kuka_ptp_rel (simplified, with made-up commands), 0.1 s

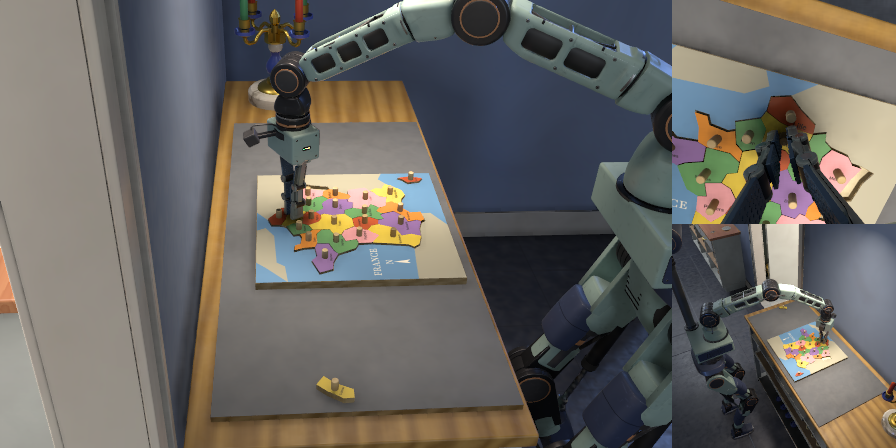R joints 20 65 0 56 -1 59 -50, 647 -224 855, 0 0 -100, 50 -86 0, 10. Torso joints 386. Base. Camera 681 1034 1650, -8 -83 -55, -100 8 3

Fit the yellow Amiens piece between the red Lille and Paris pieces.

PTP_REL {A1 0.00, A2 -0.08, A3 0.00, A4 0.12, A5 0.00, A6 -0.06, A7 0.00}
GRIP(23.7)
